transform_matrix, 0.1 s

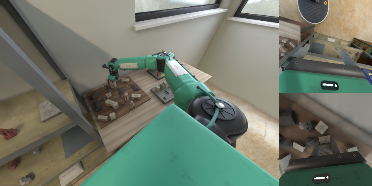R 744 -287 905, 20 13 -97, 56 -83 0, 34. L 316 280 1222, 0 0 -100, 0 100 0, 110. Base. Head -41 48. Camera 115 -51 1479, 50 -44 -75, -66 -75 0
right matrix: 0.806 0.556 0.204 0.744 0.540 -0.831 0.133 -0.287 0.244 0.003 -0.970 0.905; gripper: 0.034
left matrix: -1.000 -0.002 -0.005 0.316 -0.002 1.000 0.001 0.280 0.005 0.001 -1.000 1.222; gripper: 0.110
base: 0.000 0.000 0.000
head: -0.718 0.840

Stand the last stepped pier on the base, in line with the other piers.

right matrix: 0.806 0.556 0.203 0.743 0.540 -0.831 0.134 -0.288 0.243 0.002 -0.970 0.916; gripper: 0.000
